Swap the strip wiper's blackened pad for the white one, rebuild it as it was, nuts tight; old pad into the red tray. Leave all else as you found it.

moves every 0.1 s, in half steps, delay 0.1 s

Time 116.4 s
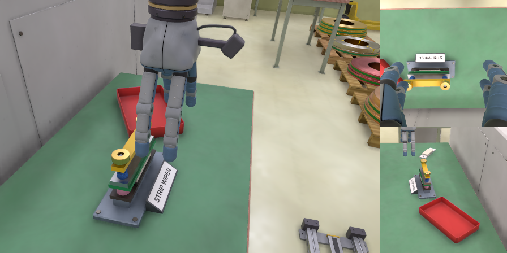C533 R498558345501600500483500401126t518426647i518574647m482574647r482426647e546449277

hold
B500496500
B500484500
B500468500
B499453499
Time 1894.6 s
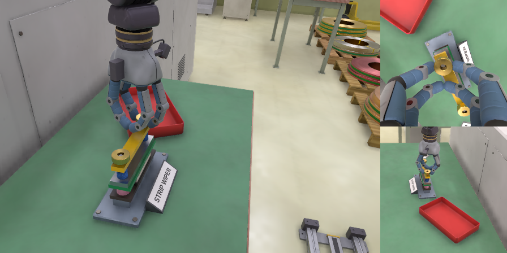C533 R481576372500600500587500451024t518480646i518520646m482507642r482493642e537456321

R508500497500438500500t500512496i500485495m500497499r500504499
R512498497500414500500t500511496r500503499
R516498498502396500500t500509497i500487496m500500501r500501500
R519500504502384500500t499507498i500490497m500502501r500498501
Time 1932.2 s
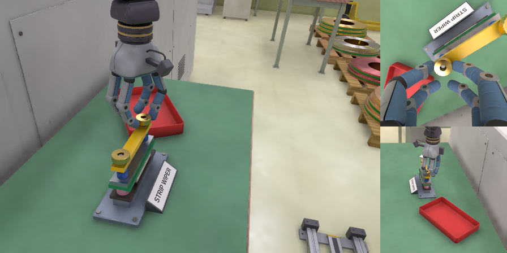C533 R480576378500600500450500414025t519479647i518520647m482515646r482486645e535458325

R494498483502382502500
R498500482502382502500i501495498
R500500482500386500500t500509497i501491497m500496499r500504499
R502500486500406500500t500512496i501486495m500491497r500509497
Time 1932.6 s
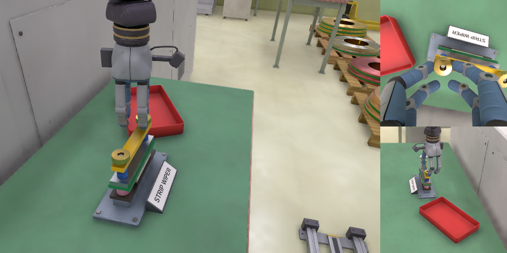C533 R479576375500600500528500404025t518479647i518520647m482514645r482486645e536457323

R505500489500430500500
R503500494500460500500t500511496i501488496m500496498r500504498
Rt500508498i501492498m500503501r500497501
Rt499507498i501493498
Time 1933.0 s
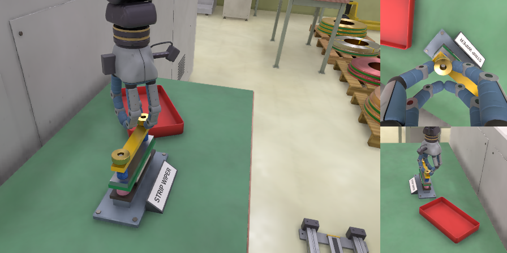C533 R480576373500600500558500418024t519480647i518520647m482508643r482492643e536457322

Rt499507498i501493498m500504501r500496501
Rt499506498i501494498m500501500r500499500
R500500500500506500500t500502500i500498500m500499500r500501500
R500500502500514500500t501500500i500501500
R498500504500528500500t500499500
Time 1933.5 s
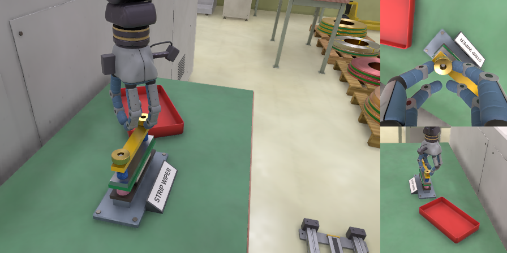C533 R479576373500600500555500417026t519479647i518520647m482511644r482490644e536457322

R497500506500544500500i500501500m500501500r500499500
R497500510500574500500t500499500i500501500
R498500514500598500500t500497500i500503500m500504500r500496500
R500500518498612500500t500494499i500506500m500511501r500489501
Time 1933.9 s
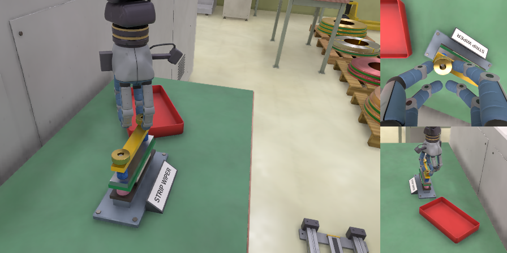C533 R479576375500600500519500402029t519477647i518522647m482511644r482490644e535458323

R502500518498616500500t500493499i500506500m500514502r500486502
R506500517498616498500t500497499m500513502r500487502
R510502515500616498500r500491502
R514502513500616500500m500505501
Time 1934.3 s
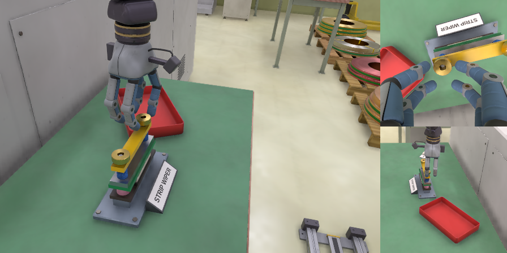C533 R479576378500600500451500413041t519471646i518527647m482523645r482478645e535458325

R515500508500616500500r500497501
R515498506498616500500
R517500504498616500500
R518500500500616500500r500499500
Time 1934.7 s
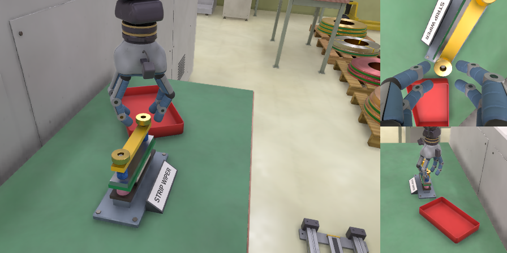C533 R483576380500600500401500486041t519471646i518528647m482528646r482473647e537458326

R518502496500616500500
R515500492498616500500
R515500490498616500500
R511500489498616500500
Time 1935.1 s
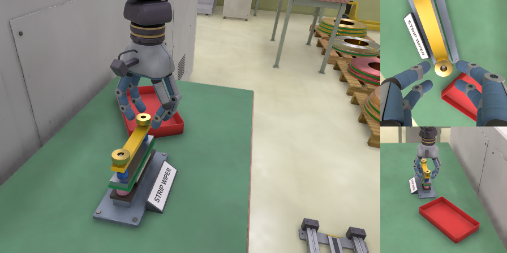C533 R486576379500600500422500562041t519471646i518528647m482528646r482472647e539456325

R508500485500616498500
R506500483498616498500
R502500482498616500500
R498500484500616500500
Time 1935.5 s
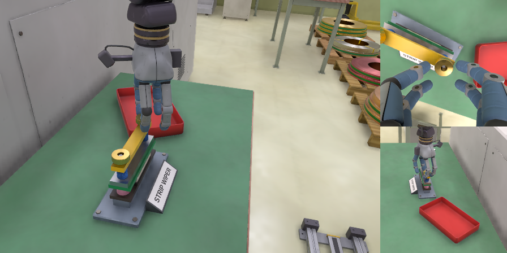C533 R488576376500600500491500600041t519471646i518528647m482528646r482472647e540455323

R496500482500616500500
R492500485500616500500
R488500485498616500500
R485502490498616500500
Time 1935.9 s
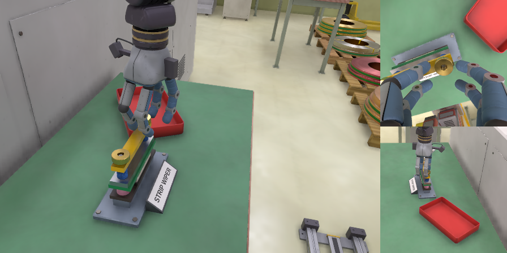C533 R487576373500600501566500575041t519471646i518528647m482528646r482472647e540455321

R485500492498616500500
R483500496498616500500
R484500498500616500500
R482500502500616498500
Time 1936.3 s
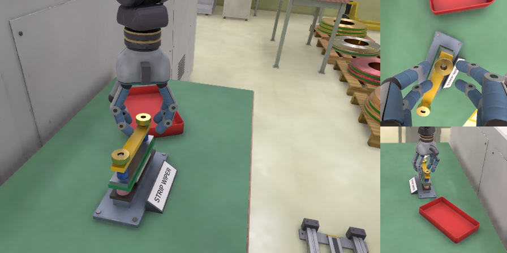C533 R484576371499600500599501513041t519471646i518528647m482528646r482472647e539455321

R484500504498608498500
R490500503498570500500
R496500502500530500500
hold
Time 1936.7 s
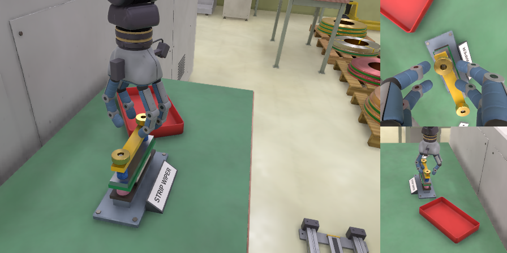C533 R481576372500600500584500445041t519471646i518528647m482528646r482472647e537456322

hold
Rt500501500i500497499m500499500r500502500
Rt500504500i500494499m500495500r500505500
Rt500508500i500494500
Rt500509500r500505500
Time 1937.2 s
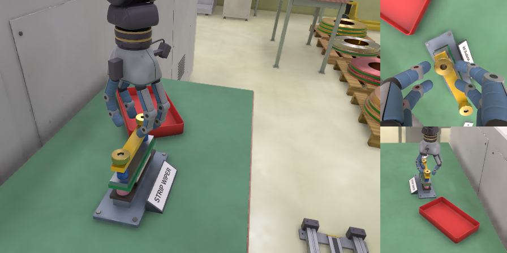C533 R481576372500600500583500444035t519474646i518525646m482525646r482475647e537456322

Rt500504500i500496500m500495500r500505500
Rt500499500i500495500r500505500
Ri500499500m500496500
Rt500505499i500494498m500496499r500505498
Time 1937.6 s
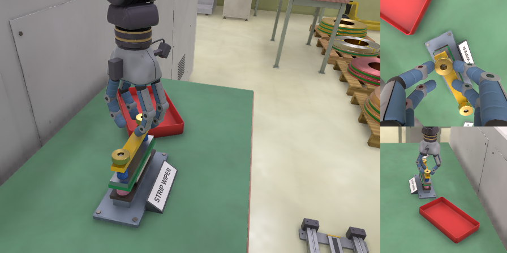C533 R481576372500600500583500445028t519478646i518522647m482520646r482480647e537456322

Rt500510497i500487495m500490496r500510496
Rt500513496i500482493m500486494r500514494
R500500500500498500500
R502500498500490500500t500512496i500482494m500493498
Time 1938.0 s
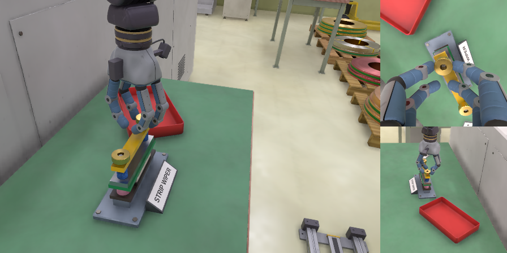C533 R481576372500600500583500445024t519480646i518520646m482510642r482491642e537456322

R504500498500478500500
R506500497500460500500r500502500
R510500497500440500500
R514500496500414500500
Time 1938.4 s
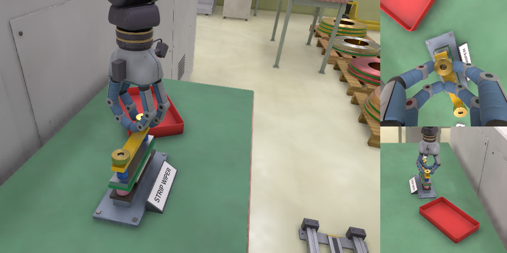C533 R482576372500600500593500462024t519480646i518520646m482507642r482493642e537456321

R516500498500394502500
R516500502502382502500
R517498504502380500500i500484494m500499499
R515498510502380500500t499511497i500485495m500500499r500501500
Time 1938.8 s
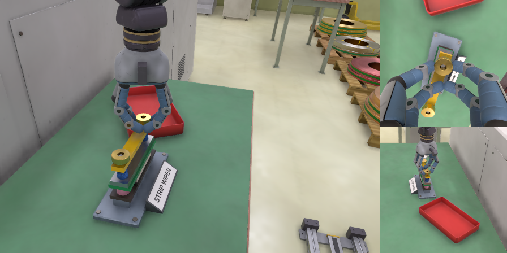C533 R485576371500600500594500534024t520480646i518520647m482507642r482493642e539455321

R512500515500382500500t499510497m500501500r500500501
R510500515500382500500t499509497i501486495r500499500
R508500515502380500500t499509497i501487496m500502501r500498500
R506500515502380500500t499508498i501489497m500503502r500497501
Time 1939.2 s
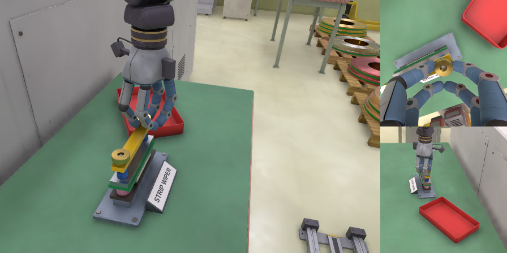C533 R487576374500600500539500592024t519480646i518520647m482508642r482493643e540455322

R500500518500380500500t499507498i501489497
R498500516500380500500i501488496
R496500517500380500500t499505498i501491497m500503501r500497501
R489500513502382500500i501492498m500503501r500497501
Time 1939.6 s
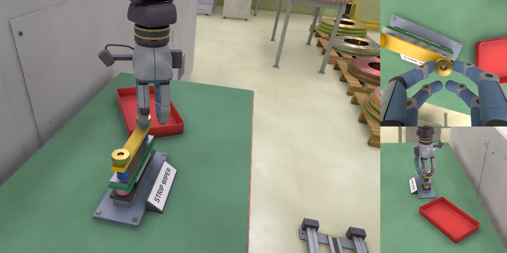C533 R488576377500600500468500595025t519480647i518521647m482511644r482490644e540456324

R489500513502382500500i501493498m500504501r500496501
R485500508500380500500t500506498i501491497m500501500r500499500
R483500508500380500500t500508498i501487496m500497499r500503499
R480500504500382500500t500510496i501484494m500493497r500507497
